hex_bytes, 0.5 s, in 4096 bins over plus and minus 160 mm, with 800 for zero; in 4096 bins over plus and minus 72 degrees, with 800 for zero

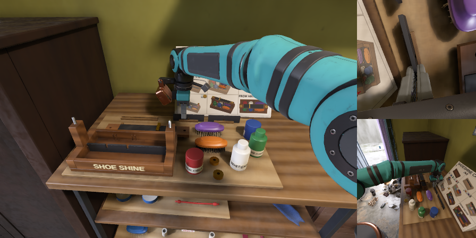R 17 406 640, 0 100 0, -8 0 -100, 5. Camera 1245, -1 55 83, 100 1 0

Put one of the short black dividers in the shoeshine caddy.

72A8C254B7FB8038BDFFF
